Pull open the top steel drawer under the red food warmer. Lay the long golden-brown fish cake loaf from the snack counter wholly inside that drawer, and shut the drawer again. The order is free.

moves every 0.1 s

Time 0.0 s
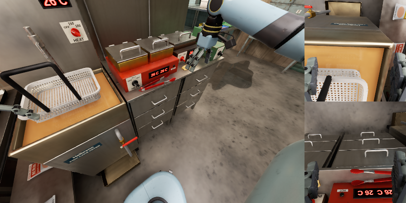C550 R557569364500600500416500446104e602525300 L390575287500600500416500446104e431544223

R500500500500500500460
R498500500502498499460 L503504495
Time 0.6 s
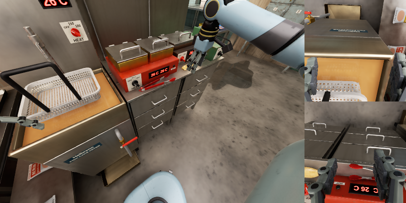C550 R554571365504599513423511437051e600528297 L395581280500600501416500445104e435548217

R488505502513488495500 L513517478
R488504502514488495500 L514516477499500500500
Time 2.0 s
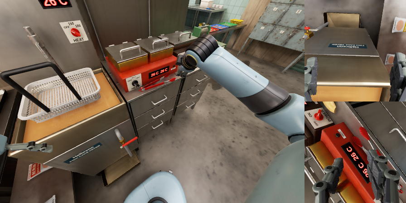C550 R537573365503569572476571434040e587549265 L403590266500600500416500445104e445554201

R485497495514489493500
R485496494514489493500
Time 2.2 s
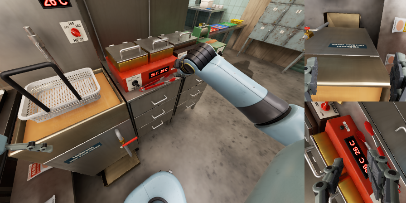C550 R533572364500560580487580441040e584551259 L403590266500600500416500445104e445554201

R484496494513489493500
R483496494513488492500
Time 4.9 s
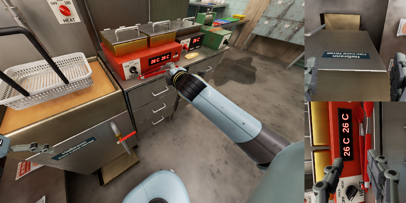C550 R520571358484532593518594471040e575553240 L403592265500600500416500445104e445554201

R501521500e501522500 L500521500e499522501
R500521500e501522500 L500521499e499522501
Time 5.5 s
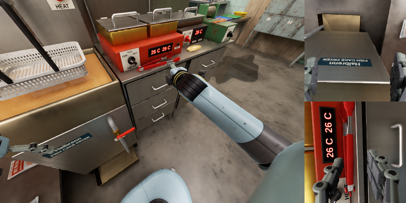C550 R520571358484532593518594471040e575552240 L403592265500600500416500445104e445554200

R500523499e500522500 L500523500500500499500e499523501
R500523500e500522500 L500522500e499523501
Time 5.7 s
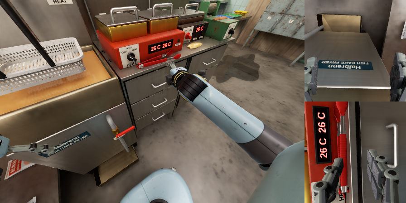C550 R521571358484532593518594471040e575552240 L404592265500600500416500445104e445554200

R500522500e500522500 L500522499e500523501
R500522500e501522500 L500523499e501523501
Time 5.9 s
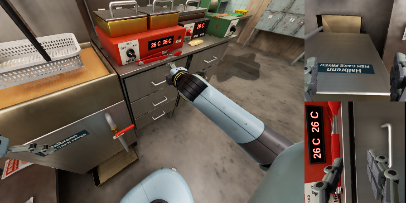C550 R521571358484532593518594471040e576552240 L404591265501600500416500445104e445554200

R500522499e501522500 L500523500e500523501
R500522500e501522500 L500522500e500523501
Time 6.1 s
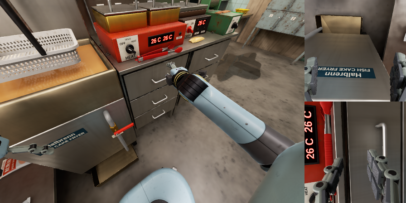C550 R521570358484532593518594471040e576552239 L404592265501600499416500445104e445554200

R500521500e501522501 L500520500e501523501
R500521500e501522501 L500521500e500523501
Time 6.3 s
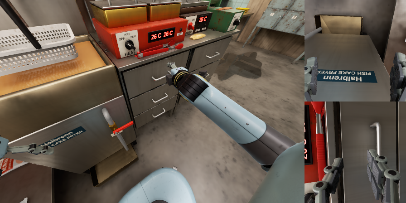C550 R521570358484532593518594471040e576552239 L404591264501600499416501445104e445555200

R500522500e500522500 L500522500e500523501
R500523500e500522500 L500523500e501523501
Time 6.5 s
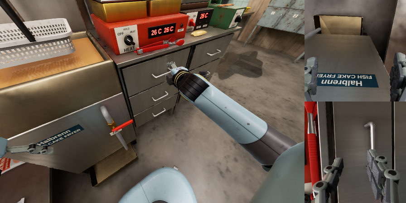C550 R521570357484532593518594471040e576551239 L404591264501600500416501445104e445554200

R500522500e501521500 L500522500e501523501
R500520500e501521500 L500521500e500523501
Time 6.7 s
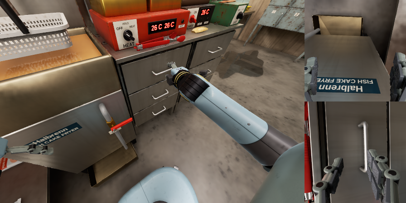C550 R521570357484532593518594471040e576551239 L404591264501600499416500445104e445554199

R500518500e501521501 L500518500e500523501
R500515500e501521501 L500514500e499523502
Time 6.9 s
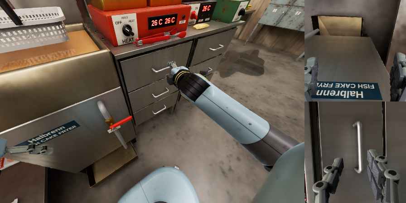C550 R521569357484532593518594471040e577551239 L404591264501600500416501445104e445555199

R500510500e501515501 L500510500e500517502
R500505500e500508500 L500506500e500509501
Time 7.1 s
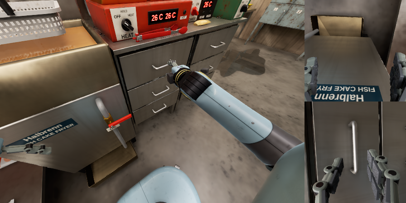C550 R521568357484532593518594471040e577551239 L404589264501600500416501445104e445555200

hold
R500501500
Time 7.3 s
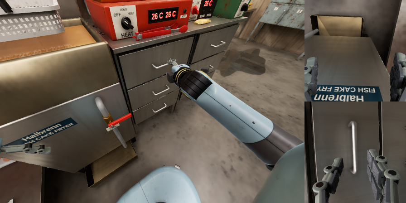C550 R521567357484532594518594471040e577550239 L404588264501600500416501445104e445554200

hold
hold
L500500500
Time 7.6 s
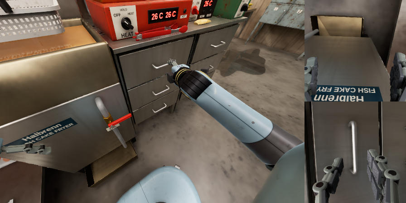C550 R521567357484532593518594471040e577550239 L404588264501600500416501445104e445554200

L500500500500500501500
R498503509
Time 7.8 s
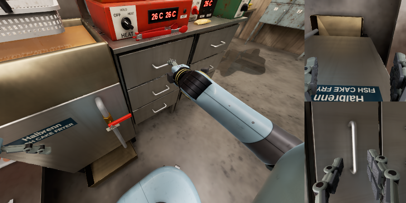C550 R521567357484532593518594471040e577550239 L404588264501600500416500445104e445554200

R497506519
R495509527
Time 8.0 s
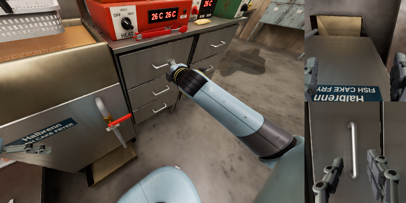C550 R521568361484532594518594471040e576551243 L404588264500600500416500445104e446554200

R495510528
R495508526
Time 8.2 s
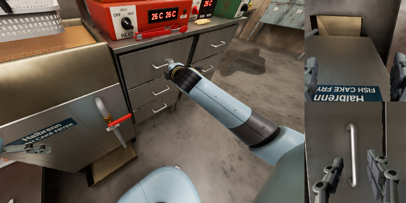C550 R520571366484532594518594471040e575552248 L404588264500600500416500445104e446554200

R496507523
R497506519
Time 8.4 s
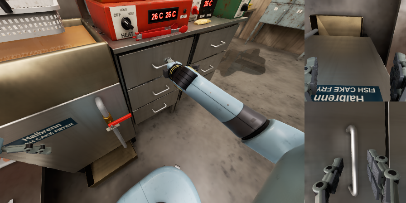C550 R519572371484532594518594471040e574552253 L404588264500600500416500445104e446554200

R497505516
R498503509
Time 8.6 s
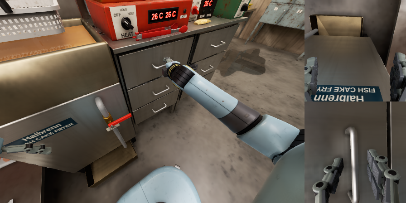C550 R518573376484532594518594471040e573553256 L404588264500600500416500445104e446554200

hold
hold
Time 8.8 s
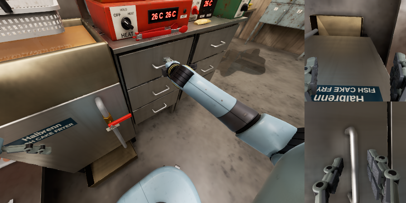C550 R518574376484532593518594471040e572553257 L404588264500600500416500445104e446554200

R500500500
hold
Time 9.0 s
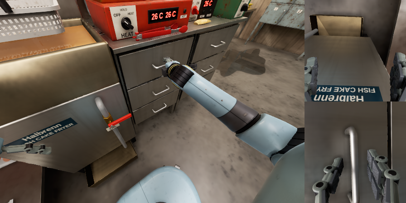C550 R518574376484532593518594471040e572553257 L404588264500600500416500445104e446554200

R500500500501499500460
hold
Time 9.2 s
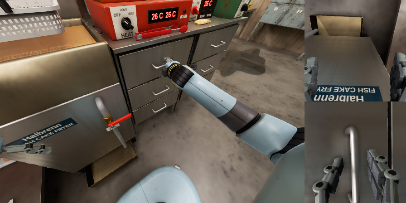C550 R518574376483531594519594472038e573553257 L404588264500600500416500445104e446554200

R501500500500500500500
hold
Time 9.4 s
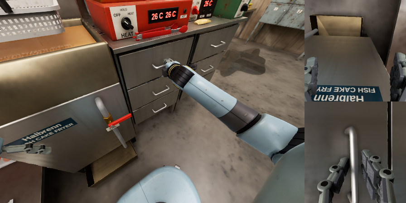C550 R518574376484531594519594472014e573553257 L404588264500600500416500445104e446554200

hold
R500500499
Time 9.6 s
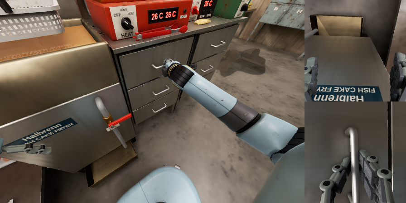C550 R518574376484532594518594471011e573553257 L404588264500600500416500445104e446554200

hold
hold
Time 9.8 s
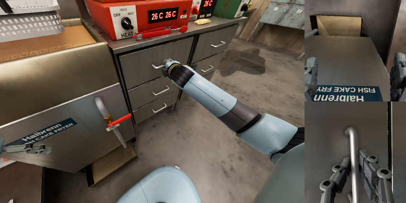C550 R518574376484532593518594471010e573553257 L404588264500600500416500445104e446554200

hold
hold
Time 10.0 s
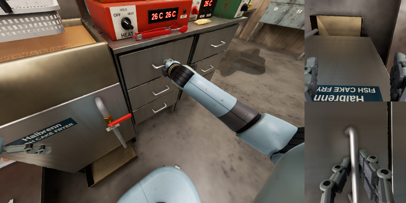C550 R518574376484532593518594471010e573553257 L404588264500600500416500445104e446554200

hold
hold
R503500494
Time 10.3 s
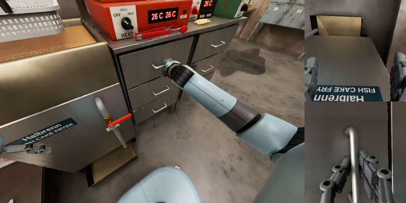C550 R518574376484532593518594471010e573553257 L404588264500600500416500445104e446554200

R510500484
R517500473
